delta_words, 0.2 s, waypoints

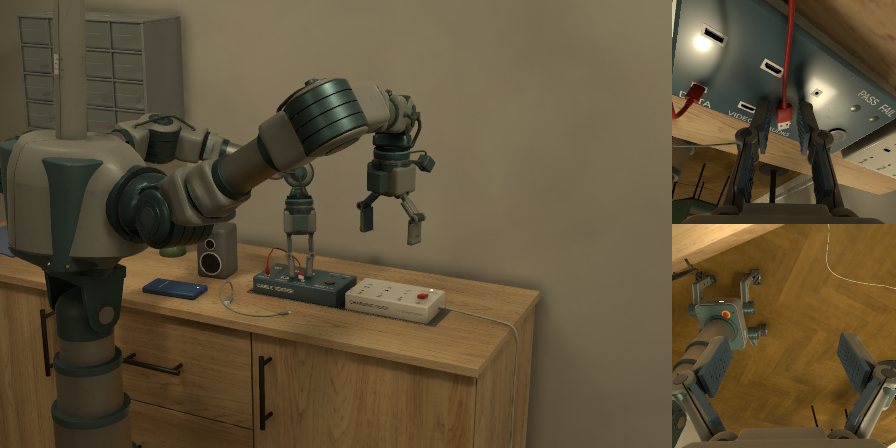R 97 513 1627, 0 100 0, 73 0 -68, 96. L -76 725 2056, 2 98 -21, 100 -1 8, 25. Base. Camera 785, 0 29 96, 100 0 0

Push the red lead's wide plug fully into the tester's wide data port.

R right 0 L right 0 tipaway 0 close 24 B500500500
